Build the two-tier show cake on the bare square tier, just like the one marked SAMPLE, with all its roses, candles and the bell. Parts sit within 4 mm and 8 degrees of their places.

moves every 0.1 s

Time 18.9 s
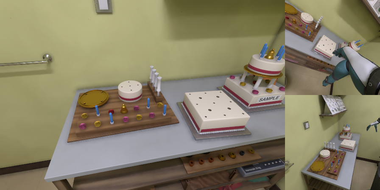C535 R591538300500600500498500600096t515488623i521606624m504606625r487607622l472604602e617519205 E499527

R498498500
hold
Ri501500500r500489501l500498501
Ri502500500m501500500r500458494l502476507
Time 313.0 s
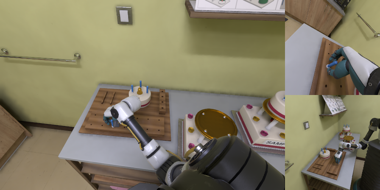C544 R460660359493600502408493538026t515526624i524568626m506567625r490540566l479539559e527632285 E459544

hold
Rt500504500i500494500m500495500
Rt500506500i500494500m500495500
Rt500506500i500494500m500495500
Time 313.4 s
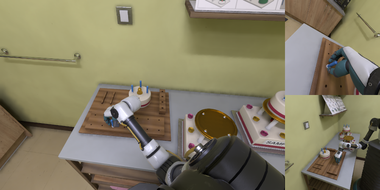C544 R459660359493600502408493538015t515531625i524561626m506561625r490540566l479539559e527632285 E459544

Ri499494500m500495500
Rt500505500i499493500m500495500
Rt500502500i500494500m500499500
Rt501507497i499497498m500498498r500500499
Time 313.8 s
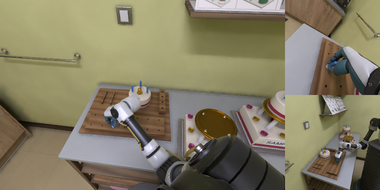C544 R459660359493600502408493538006t515535625i524554626m506557626r490540566l479539559e527632285 E459544

Rt501513495i499496497m500495497r500500497l500500497
R500498499t501514495m500494497
R499490499t501511496r500500497
R500480499m499493497r500500497l501501498
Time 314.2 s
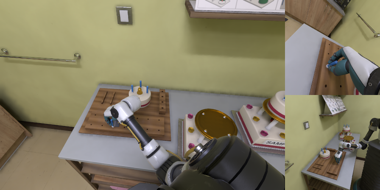C544 R460660359493600502408493538003t515538624i524554625m507557625r490540563l479540557e527632286 E459544

R501468501501499500500t501510497l501501498
R503460503500497499500r500500497l501501498
R509455512500492499500r500500497l500500498
R516456522500488500500t500511496i499495498l500500498
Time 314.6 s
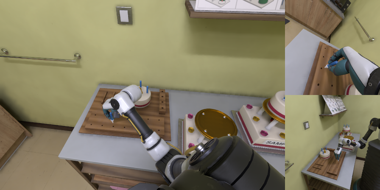C544 R461644361493600503406493533002t516538624i524553625m506557625r490540560l479541554e528629294 E459544

R524466531500486500500t500513496i498495498m500492497r500501497l500500498
R530476537499487500500t501514495i498494498m500491496l500501498
R532485540499492500500t501515495
R532491542500498501500m500490495r500501499l500501499
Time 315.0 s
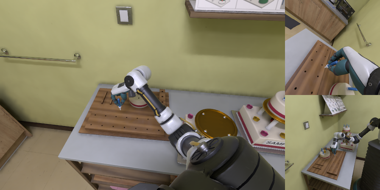C544 R472634375493600501402493517002t515538624i523553625m506557625r490541557l478541552e541617312 E459544

R532497542500505501500
R532502541500511500500
R530505537501515500500r499502499
R526506531501517500500
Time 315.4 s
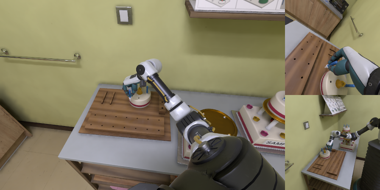C544 R485635392493600501405493529002t516538624i523553625m507557625r490542556l478542551e548609319 E459544

R522507527501519500500
R519508524501519499500
R516510520500519499500
R513510516500517500500
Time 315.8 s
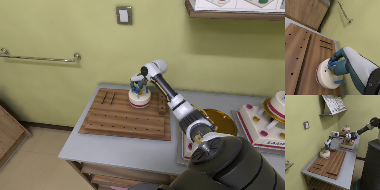C544 R493638402494600503414493550002t516538624i523553625m507557625r490543556l478542551e549608319 E459544

R508507508501510500500
R503502502501504500500t500513495i499496498
Rt499510496i499497499m499492496
hold
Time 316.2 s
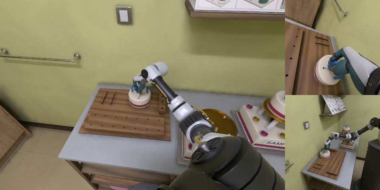C544 R496641406494600504421493560002t516538624i523553625m507557625r490543556l478542551e550609318 E459544

hold
hold
hold
hold
R499501498501500499500
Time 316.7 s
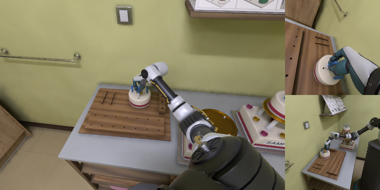C544 R495641406494600504421493560002t515538624i523553625m506557625r490543556l478542551e550609318 E459544

R499503498
R499504498501500500500
R500504498
R500504498
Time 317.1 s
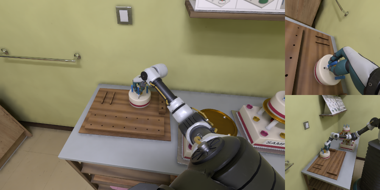C544 R495643405494600505421492560002t515538624i523553625m506557625r490543556l478542551e549610317 E459544

R500504499
R500504499
R500504498
R500505498
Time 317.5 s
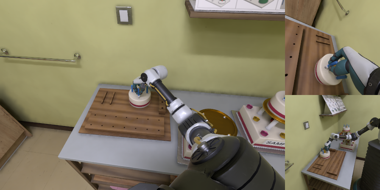C544 R495646405494600505421492560002t515538624i523553625m506557625r490543556l478542551e549610317 E459544

R500505498
R500505499
R500504499
R499504499
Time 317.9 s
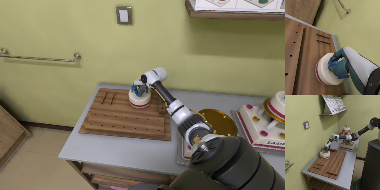C544 R495648405494600505421492560002t515538624i523553625m506557625r490543556l478542551e548611316 E459544

R499504499t499510497i500498499
R500503498
hold
Rt499511496m499491496
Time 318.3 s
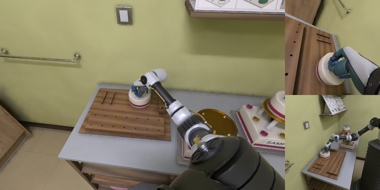C544 R495650405494600505421492560002t515538624i524553625m506557625r490543556l478542551e548612316 E459544

Rt499513496i499497499
Rt499514495m500490495
Rt499510497m500493497
Rt500503499i500499500m500498499
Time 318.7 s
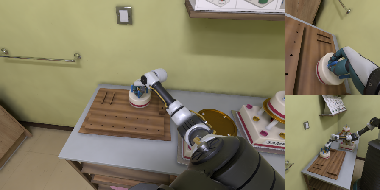C544 R495650405494600505421492560002t515538624i524553625m506557625r490543556l478542551e548612316 E459544

Rt500498500i500501500m499501500
Rt500496500i500504500m500503500
Rt500494500i501508500m500505500
Rt500490500i501513500m501510500r500499502l500500503
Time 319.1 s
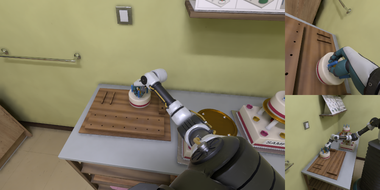C544 R496650405494600505421492560012t515533624i524559625m506561625r490543556l478542551e548612316 E459544

R499498499t500493500i500510500m501507500r500498506l501498505
Rr500499504l500499503
Rr501497504l501498505
Rm500499500r500498504
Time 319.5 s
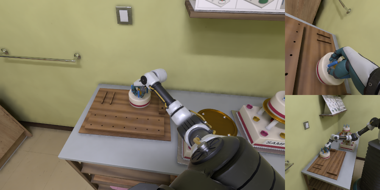C544 R495650405494600505421492560024t515527624i524567625m506567625r490540562l479540557e548612316 E459544

R500495499
R500487499r500500502l500500502
R500477499r500501502
R500466499501502500500
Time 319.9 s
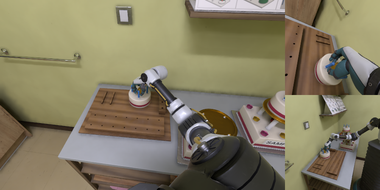C544 R495644405494600505421492561024t515527624i524567625m506566625r490540565l478539559e549611317 E459544

R500462500502505501500t500492500i500508500m500509500
R501470501503510503500t500482500i500518500m500518500
R502483501505515504500
R502492502506517505500t500489500m500510500
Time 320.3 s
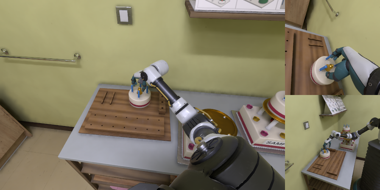C544 R496634407492599512432486572056t515511624i524583625m506583625r490540566l478539560e553609316 E459544

R501494502506518505500
R501496503506518505500
R501498503506518505500
R501502502506517505500
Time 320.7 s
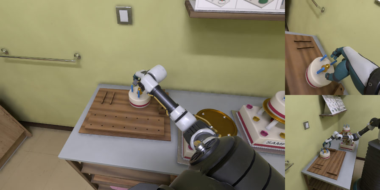C544 R497633409489597522453475585060t515509624i524584625m506584625r490540566l478539560e553614311 E459544

R500504502505516504500
R500504500503510502500
hold
R500499499
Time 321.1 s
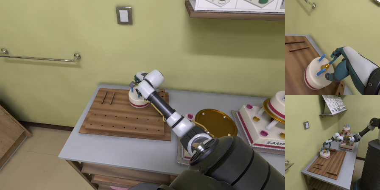C544 R497635410489596527464471589060t515509624i524584625m506584625r490540566l478539560e550618308 E459544

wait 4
Rt500497500i499504501m500502500r500500502
Rt500491501i499510502m499508501r500497513l501497507
Rt500484500i498517500m498515501r498514542l501501528
Rt500482499i498516498m498518500r495548553l497527546
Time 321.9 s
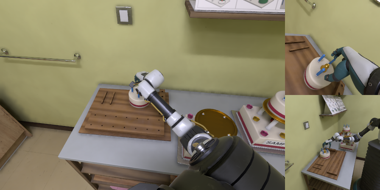C544 R497635410489596527464471589079t515500625i523596627m506592626r490538583l480536570e550617308 E459544

Rm498514499r497566539l492557538
Rm499508499r499553514l492557517
Rr502522500l497537497
Rr501509499l500516494
